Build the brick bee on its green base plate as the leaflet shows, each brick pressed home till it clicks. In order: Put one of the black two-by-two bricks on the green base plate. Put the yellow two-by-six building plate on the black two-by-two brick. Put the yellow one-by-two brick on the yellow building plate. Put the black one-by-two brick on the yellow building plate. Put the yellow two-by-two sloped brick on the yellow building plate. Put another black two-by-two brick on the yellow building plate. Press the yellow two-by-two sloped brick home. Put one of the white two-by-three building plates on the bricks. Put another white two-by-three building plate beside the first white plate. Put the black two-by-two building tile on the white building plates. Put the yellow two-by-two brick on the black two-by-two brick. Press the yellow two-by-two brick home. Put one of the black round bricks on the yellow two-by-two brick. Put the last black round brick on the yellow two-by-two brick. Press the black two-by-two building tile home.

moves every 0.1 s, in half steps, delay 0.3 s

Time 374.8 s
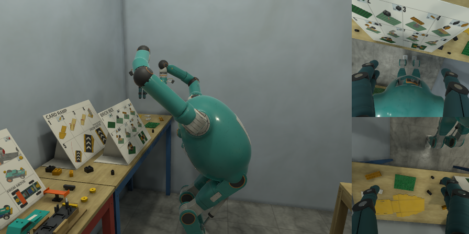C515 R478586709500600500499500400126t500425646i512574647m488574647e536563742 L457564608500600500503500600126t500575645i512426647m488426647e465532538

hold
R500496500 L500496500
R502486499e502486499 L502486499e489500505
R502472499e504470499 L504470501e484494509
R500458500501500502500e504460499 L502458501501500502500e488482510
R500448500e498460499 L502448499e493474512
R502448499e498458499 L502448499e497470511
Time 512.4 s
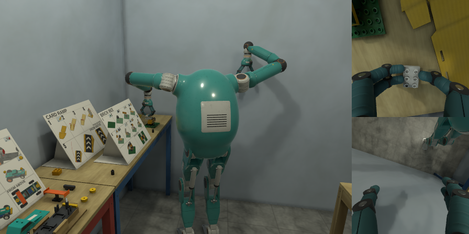C515 R636550743499600499402499480126t500425646i512574647m488574647e680525691 L445636762499600500410499544025t500523630i512481631m488481631e423550696

L528484426498570498500
L530484426498570498500
L530484426498570500500e485474459
L528484426498570500500
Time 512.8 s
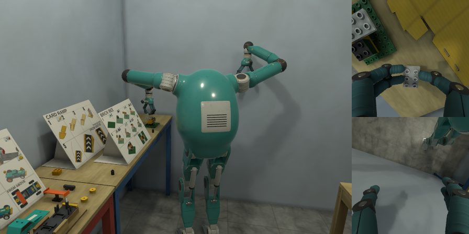C515 R636550743499600499402499480126t500425646i512574647m488574647e680525691 L449630751499600500433499574025t500523630i512481631m488481631e418546688

L528484426500570500500
L528488426498570500500
L526492432498564500500
L517506455498544500500
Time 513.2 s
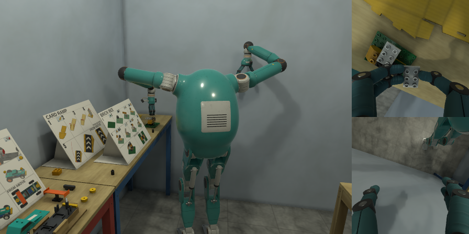C515 R636550743499600499402499480126t500425646i512574647m488574647e680524691 L455627735499600501479499598025t500523630i512481631m488481631e415541678

L509518479500520498500
L504518494498506498500
L500510498498502500500
hold
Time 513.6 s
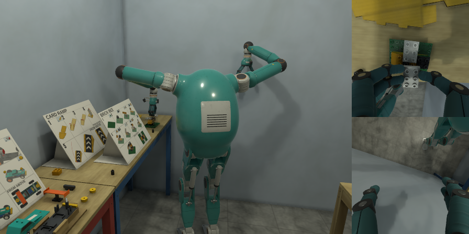C515 R637550743499600499402499480126t500425646i512574647m488574647e680524691 L460626721499600501524499597025t500523630i512481631m488481631e413539670

hold
hold
hold
hold
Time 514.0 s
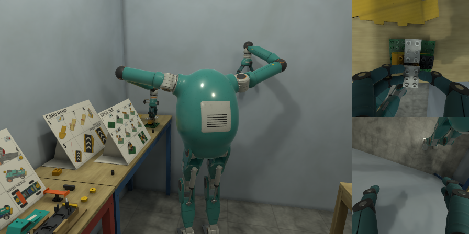C515 R636550743499600499402499480126t500425646i512574647m488574647e680524691 L460628721499600500526500597025t500523630i512481631m488481631e413540671

L500506500500500498500
L498510500500498496500
L496510500
L496506502
L498504502
L498504500
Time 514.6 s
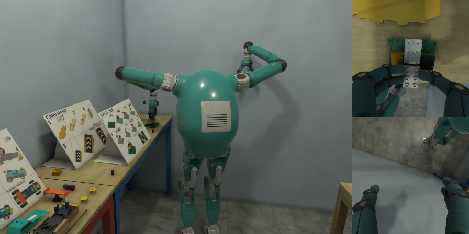C515 R636550743499600499402499480126t500425646i512574647m488574647e680524691 L460629721501600500525500597025t500523630i512481631m488481631e413540671

L500504500
L500504500
L500506500
L500508500
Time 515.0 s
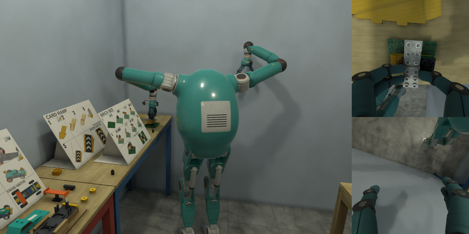C515 R636550743499600499402499480126t500425646i512574647m488574647e680524691 L460630721501600500525500597025t500523630i512481631m488481631e412541671

L500510500
L500510500500502502500
L500508500
L500506500498500500500
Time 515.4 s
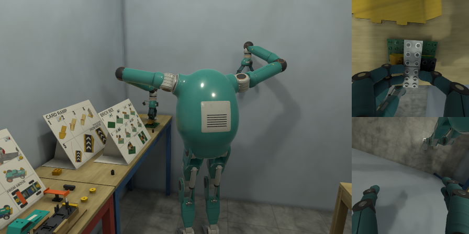C515 R637550743499600499402499480126t500425646i512574647m488574647e680524691 L460631721501600500525500597025t500523630i512481630m488481631e412541671

hold
hold
L500510500
L500512500
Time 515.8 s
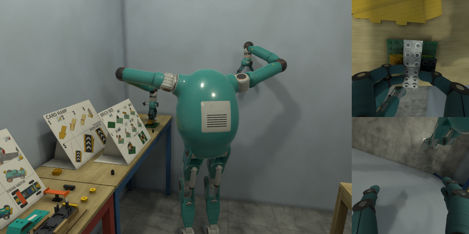C515 R637550743499600499402499480126t500425646i512574647m488574647e680524691 L460632721500600500525500597025t500523629i512481630m488481631e413541671

L500512498
hold
hold
L500506498t500497500i500503500m500503500
L500500500t500499500i500500501m500500501
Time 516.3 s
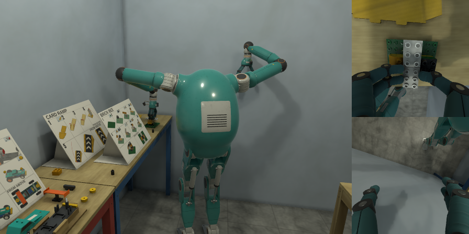C515 R637550743499600499402499480126t500425646i512574647m488574647e680524691 L460632721500600500525500597026t500523628i512481630m488481630e413542672

L500500500t500502500i500498500m500498500
L500500500t500503500i500497500m500497500
Lt500505501i500495500m500495500
Lt500506501i500494500m500494500
Lt500505501m500495500
Lt500504501
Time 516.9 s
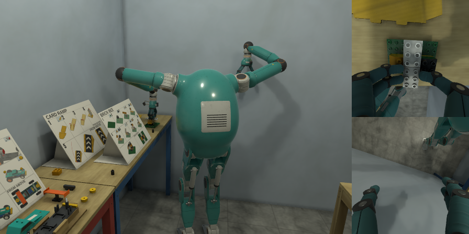C515 R636550743499600499402499480126t500425646i512574647m488574647e680525691 L460632721500600499525500597028t500524628i512480630m488480630e413542672

Lt500502501i500499500m500499500
Lt500504501i500497500m500497500
Lt500504501
Lt500504501m500498500
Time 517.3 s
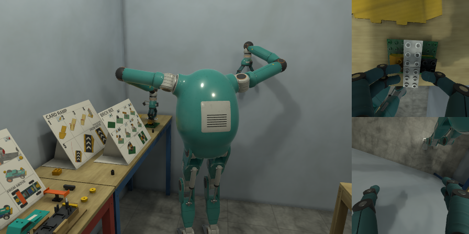C515 R636550743499600500402499480126t500425646i512574647m488574647e680524691 L460632721500600500525500597039t500529629i512474630m488474631e413541671

hold
L500490500
L500472500
L500444500t500498500
L500420500t500497500
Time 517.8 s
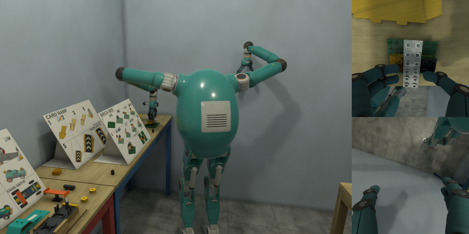C515 R636550743499600499402499480126t500425646i512574647m488574647e680524691 L460631721500600500525500597044t500533629i512471630m488471631e413541671

L502404500t500496500e503458476
L502398500e502456474
L500396500
L500396500
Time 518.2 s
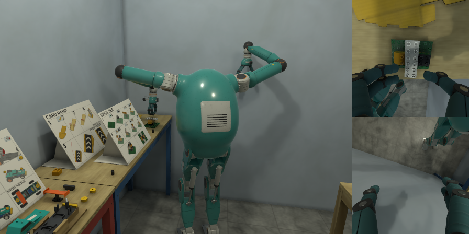C515 R636550743499600499402499480126t500425646i512574647m488574647e680524691 L460620721500600500525500597044t500532630i512471630m488471631e412537668

L500394500
L500394500
L500400500
L500408502
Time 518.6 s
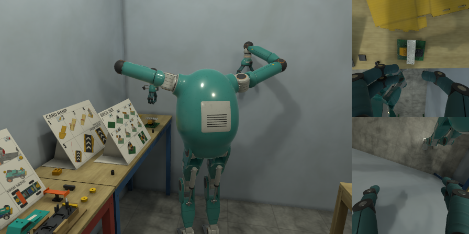C515 R636550743499600499402499480126t500425646i512574647m488574647e680524691 L460595721500600500526500597041t500530630i512471630m488471631e414527662

L500426502
L500450500
L500474500
hold
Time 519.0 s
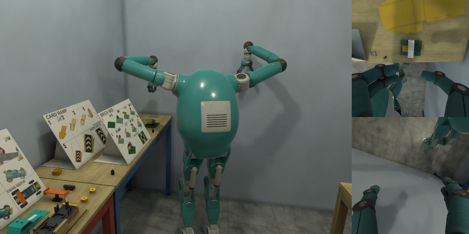C515 R636550743499600499402499480126t500425646i512574647m488574647e680524691 L460576721500600500526500597041t500530630i512471630m488471631e414524661

hold
hold
hold
hold
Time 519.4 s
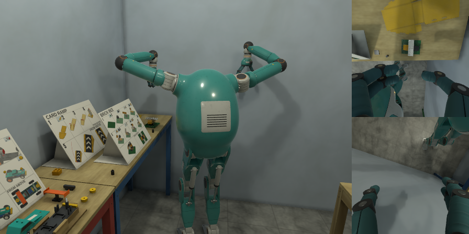C515 R636550743499600499402499480126t500425646i512574647m488574647e680524691 L460569721500600499526501597041t500530630i512471630m488471631e415523662

Le504488494
hold
Le505482490
Le505480490
Le505482492
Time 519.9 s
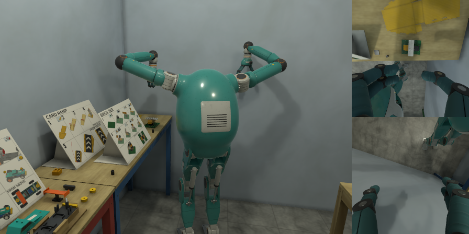C515 R636550743499600499402499480126t500425646i512574647m488574647e680524691 L460569721500600499526501597041t500530630i512471630m488471631e415522662

Le505482492
L502502500500500498500e508482494
Le508482494
Le508482494
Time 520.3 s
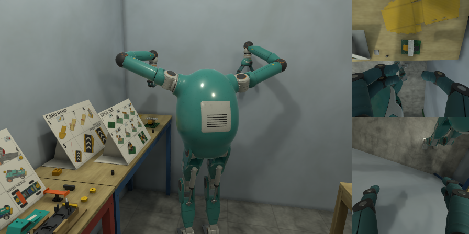C515 R636550743499600500402499480126t500425646i512574647m488574647e680524691 L460569721500600499526501597041t500530630i512471630m488471631e416518660

Le507480492
Le508482496
Le508482494
hold
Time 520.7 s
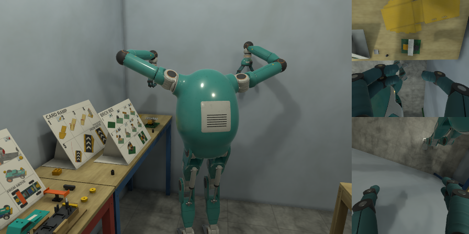C515 R636550743499600500402499480126t500425646i512574647m488574647e680525691 L460569721501600499526500597041t500530630i512471630m488471631e418514658

hold
hold
hold
B500500501
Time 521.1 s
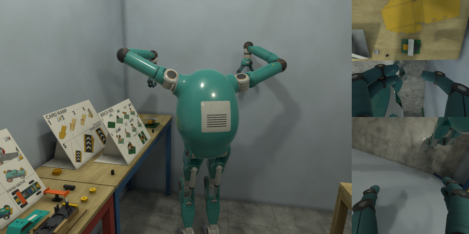C515 R636550743499600499402499480126t500425646i512574647m488574647e680524691 L460569721500600499525500597041t500530630i512471630m488471631e419511657

B499502507
B497504518
B495507531
B492510543
B490512553
